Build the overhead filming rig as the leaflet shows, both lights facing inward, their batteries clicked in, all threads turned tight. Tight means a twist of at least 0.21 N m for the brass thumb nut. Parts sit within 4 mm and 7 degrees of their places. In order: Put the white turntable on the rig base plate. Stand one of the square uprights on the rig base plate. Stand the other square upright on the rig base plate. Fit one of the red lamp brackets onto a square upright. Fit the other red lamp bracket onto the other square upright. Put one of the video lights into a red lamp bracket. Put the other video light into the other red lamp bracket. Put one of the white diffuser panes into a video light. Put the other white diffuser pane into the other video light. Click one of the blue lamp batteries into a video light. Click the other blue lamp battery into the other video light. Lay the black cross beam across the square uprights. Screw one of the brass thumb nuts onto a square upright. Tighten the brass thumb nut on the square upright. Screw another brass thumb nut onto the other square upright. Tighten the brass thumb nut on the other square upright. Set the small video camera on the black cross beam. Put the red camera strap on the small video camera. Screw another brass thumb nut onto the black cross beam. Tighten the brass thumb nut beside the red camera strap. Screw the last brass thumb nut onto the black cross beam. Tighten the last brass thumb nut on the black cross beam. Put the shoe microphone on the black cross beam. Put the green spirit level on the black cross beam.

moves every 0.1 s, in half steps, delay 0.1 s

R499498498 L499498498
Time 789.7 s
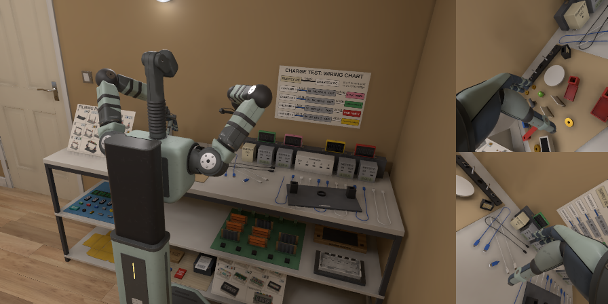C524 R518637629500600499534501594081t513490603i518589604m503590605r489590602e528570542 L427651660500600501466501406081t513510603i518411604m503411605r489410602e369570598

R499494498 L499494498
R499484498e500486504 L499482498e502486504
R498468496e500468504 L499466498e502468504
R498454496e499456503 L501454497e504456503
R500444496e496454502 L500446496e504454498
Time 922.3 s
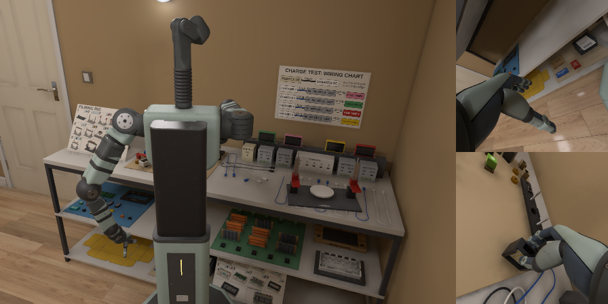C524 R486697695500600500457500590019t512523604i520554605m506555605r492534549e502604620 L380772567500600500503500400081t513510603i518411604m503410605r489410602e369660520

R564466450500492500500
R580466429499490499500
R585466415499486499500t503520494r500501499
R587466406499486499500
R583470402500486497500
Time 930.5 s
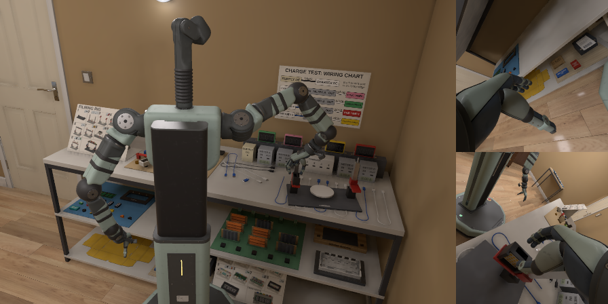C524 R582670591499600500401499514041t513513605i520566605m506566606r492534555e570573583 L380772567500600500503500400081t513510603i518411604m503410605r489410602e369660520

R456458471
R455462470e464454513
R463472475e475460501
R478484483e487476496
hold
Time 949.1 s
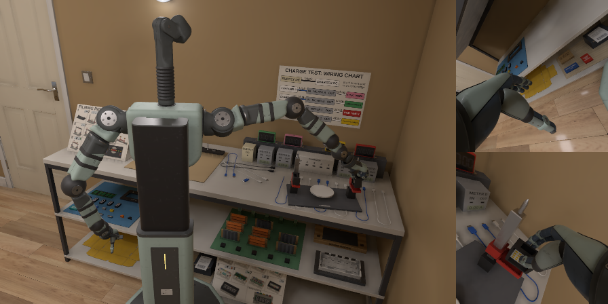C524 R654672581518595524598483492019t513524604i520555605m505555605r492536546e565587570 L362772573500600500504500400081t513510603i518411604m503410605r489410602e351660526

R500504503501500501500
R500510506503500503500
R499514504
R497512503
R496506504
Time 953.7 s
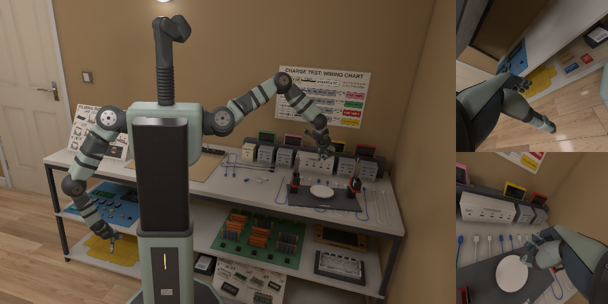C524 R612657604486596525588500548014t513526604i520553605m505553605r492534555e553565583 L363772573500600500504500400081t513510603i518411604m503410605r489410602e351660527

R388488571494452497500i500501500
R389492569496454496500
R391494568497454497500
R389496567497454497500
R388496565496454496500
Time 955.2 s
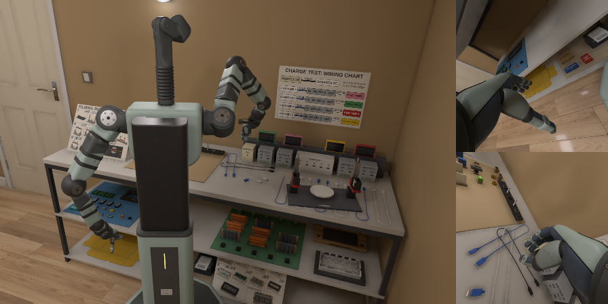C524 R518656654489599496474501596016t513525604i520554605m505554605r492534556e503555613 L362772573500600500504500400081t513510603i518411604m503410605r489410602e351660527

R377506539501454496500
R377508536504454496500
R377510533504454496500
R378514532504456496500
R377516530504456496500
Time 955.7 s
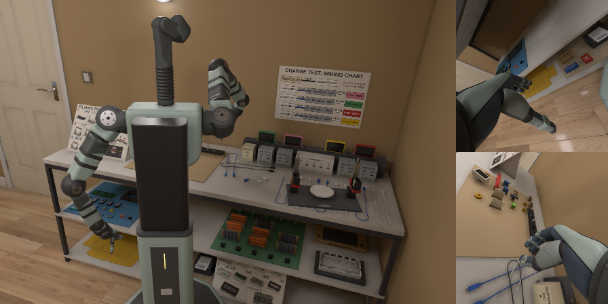C524 R489659663495600494439501580016t513525604i520554605m505554605r492534556e488558616 L362772573500600500504500400081t513510603i518411604m503410605r489410602e351660527

R378520526504456496500e454528509
R378526523506458497500e476526511
R379532522506460497500e495528514
R383536520504462498500e498540520
R387544518504464498500e495556526
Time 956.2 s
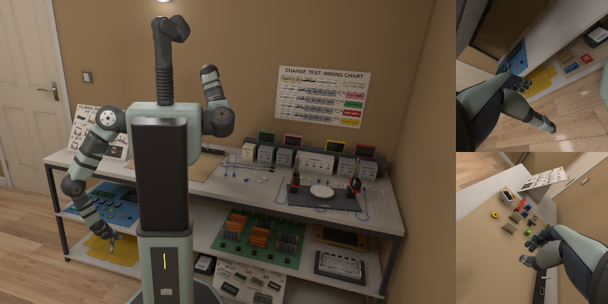C524 R456666671500600497414502550016t513525604i520554605m505554605r492534556e479565619 L362772573501600500504500400081t513510603i518411604m503410605r489410602e351660526

R393554518504470498500e485568525
R403560516504478498500
R424558511503488500500
R445550506e491562513
R469538504
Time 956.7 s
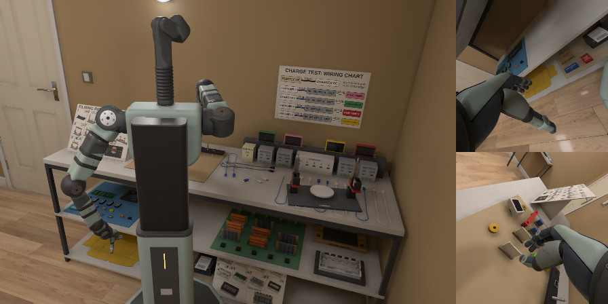C524 R431681675502600499405502532016t513525604i520554605m505554605r492534556e474583624 L362772573501600500504500400081t513510603i518411604m503410605r489410602e351660526

R486530501
R496516499
hold
R501498499
hold
hold
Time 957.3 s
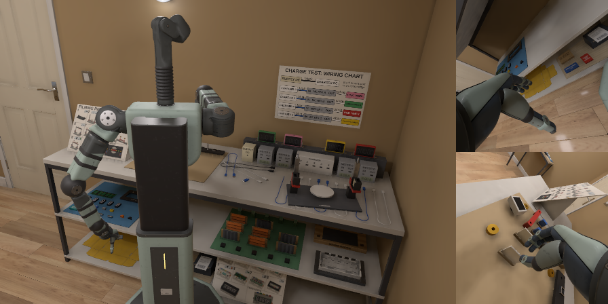C524 R427686676502600500405502532016t513525604i520554605m505554605r492534556e473590625 L362772573500600500504500400081t513510603i518411604m503410605r489410602e351660526

hold
R504498498
R506498497
R506498497
hold
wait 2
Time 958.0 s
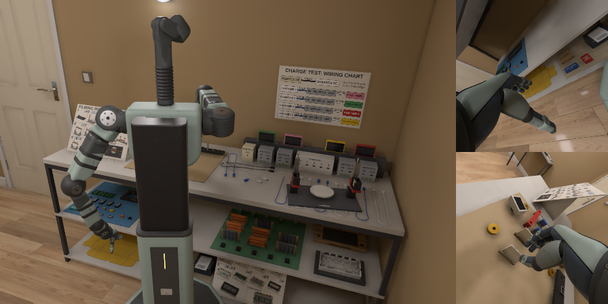C524 R428686676502600500405502532016t513525604i520554605m505554605r492534556e473590625 L362772573500600500504500400081t513510603i518411604m503410605r489410602e351660526

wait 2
R500516497501500499500
R498532496501500496500
R498536496
R500530497
R501518499
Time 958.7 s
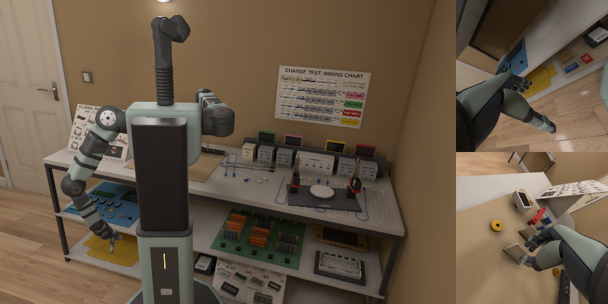C524 R428693675504600500405504532016t513525604i520554605m505554605r492534556e472594626 L362772573500600500504500400081t513510603i518411604m503410605r489410602e351660526

hold
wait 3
Rt500501500i500499500m500499500
Rt500504500i500496500m500496500
hold
Rt500504500i500496500m500496500
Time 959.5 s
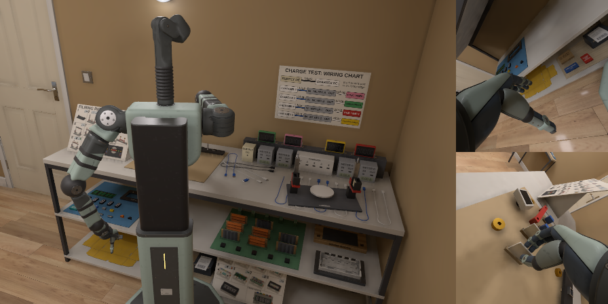C524 R428694675504600500405504532012t513527604i520552605m505551605r492534556e472596626 L362772573500600500504500400081t513510603i518411604m503410605r489410602e351660526

Rt500504500i500495500m500496500
Rt500504500m500496500
Rt499504500i500495500m500495500
Rt499504500i500495500m500495500
Rt500501500i500498500m500499500
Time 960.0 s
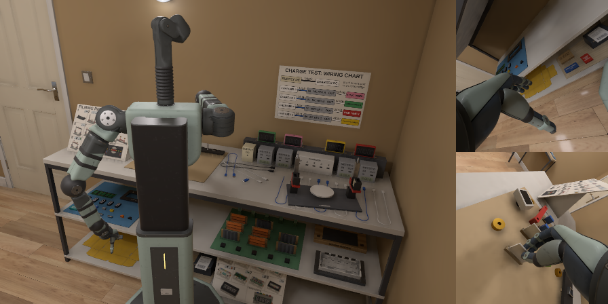C524 R428694675504600500405504532001t513532605i520546606m505546605r492534556e472596626 L362772573500600500504500400081t513510603i518411604m503410605r489410602e351660526

Rt501509497i499497498m500498498r500500499
Rt502516493i498495497m499495496r500500497
Rt502520491i498492496m499492495
Rt502517492r500500498
Rt502517492i498490496m499491495r500500498
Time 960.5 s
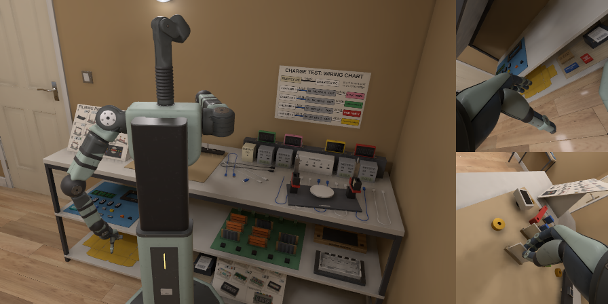C524 R428694675504600500405504532000t513535604i520545605m505545605r492534553e472596626 L362772573500600500504500400081t513510603i518411604m503410605r489410602e351660526

Rr500500498
Rm500491496r500500498
hold
R503494497i497491496r500500498
R503478497
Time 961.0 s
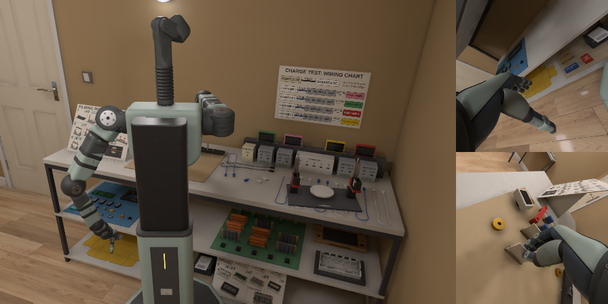C524 R428694675504600500405504532000t513534604i520545605m506545605r492534550e472596626 L362772573500600500504500400081t513510603i518411604m503410605r489410602e351660526

R507460495
R523444484499498501500r500501498
R547438470
R578440455499496501500
R601446444499496504500
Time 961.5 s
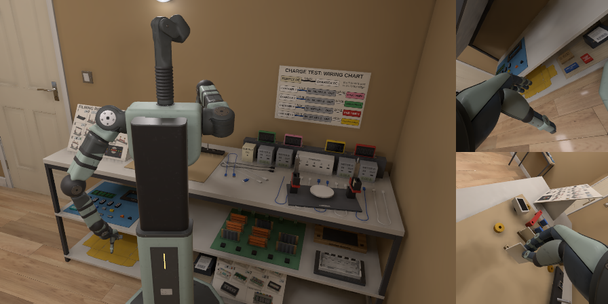C524 R434682671503600500405503531000t513534604i519545605m506545605r492535548e474584624 L362772573501600500504500400081t513510603i518411604m503410605r489410602e351660526

R611456439499496504500r500501499
R614466436497496503500
R615472435496496502500
R616476436496496502500
R616478436497496503500
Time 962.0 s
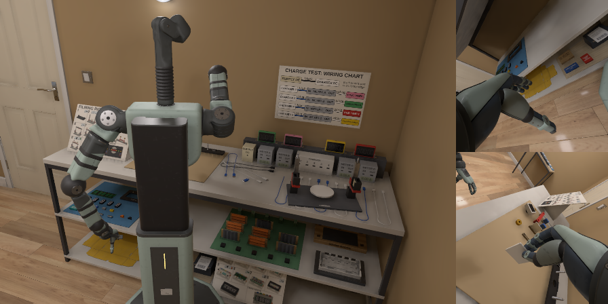C524 R463672655500600498404501528000t513534604i519545605m506545605r492536547e488566620 L362772573500600500504500400081t513510603i518411604m503410605r489410602e351660526

R616480436497496503500
R618482435499494501500
R616482433499494501500
R615482435496496502500
R615482435496496502500
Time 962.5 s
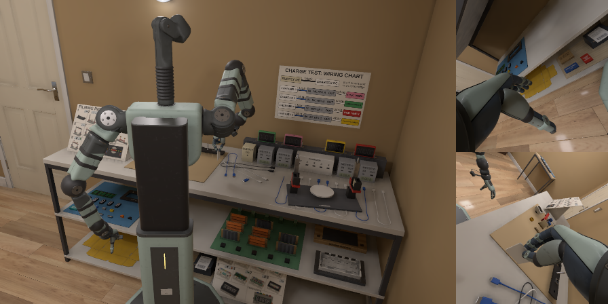C524 R493667638498600497403499524000t513534604i519545605m506545605r492536547e507559615 L362772573500600500504500400081t513510603i518411604m503410605r489410602e351660527

R613482433496496502500
R613480433497496503500
R614480433499496501500
R613478433499496501500
R612478435496496502500
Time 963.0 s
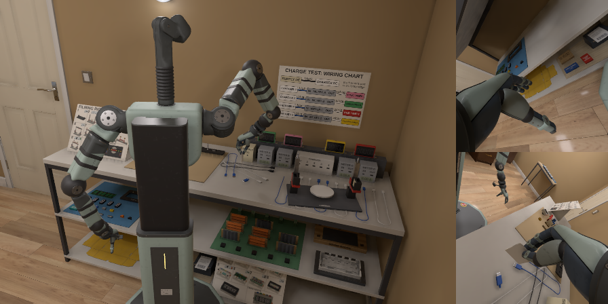C524 R524661621496600495402497520000t513534604i519545605m506545605r492536547e525557607 L362772573500600500504500400081t513510603i518411604m503410605r489410602e351660527

R612478435496494502500i499492497m498491495
R612476432497494503500
R612474432497496503500
R611476433497496503500
R611478436496494502500
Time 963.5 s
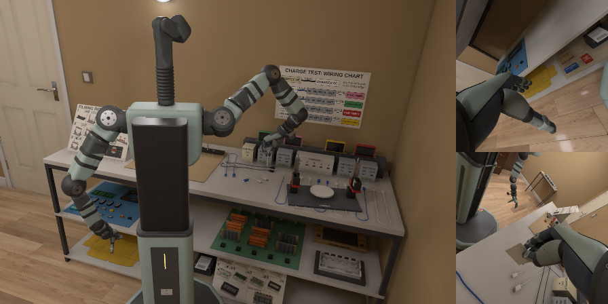C524 R554655604493599493402494516000t513535604i520545605m505545605r492536547e543560593 L362772573500600500504500400081t513510603i518411604m503410605r489410602e351660527

R611484439496494502500
R607492446496494502500
R592506463
R573518477499498501500
R551524492
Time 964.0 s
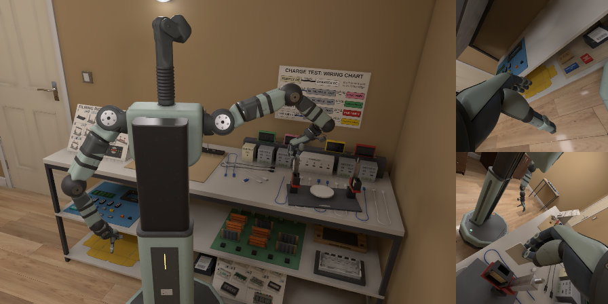C524 R583654590491599490401492512000t513535604i520545605m504545605r492536547e564578566 L363772573500600500504500400081t513510603i518411604m503410605r489410602e351660527

R533524500
R517524505t502517493i497491496
R507522504
R503514500
hold
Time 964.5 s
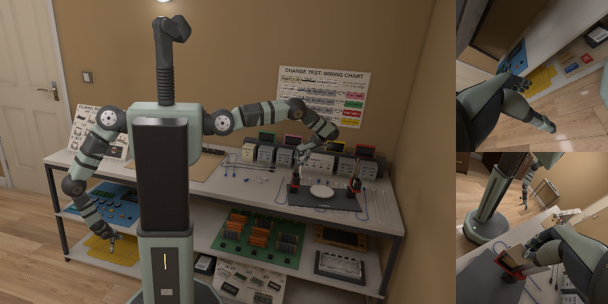C524 R588661590491599489401492512000t513534604i519545605m504544605r492536547e566587564 L362772573500600500504500400081t513510603i518411604m503410605r489410602e351660527

hold
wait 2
R497498500
R494498500
hold
hold
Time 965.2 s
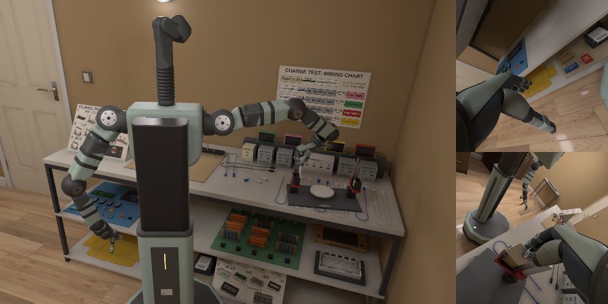C524 R587661590491599489401492512000t513534604i519545605m504544605r492536547e566587564 L362772573500600500504500400081t513510603i518411604m503410605r489410602e351660527

R497498500
hold
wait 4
R496500502499494499500
R497504503496490499500
R497508503
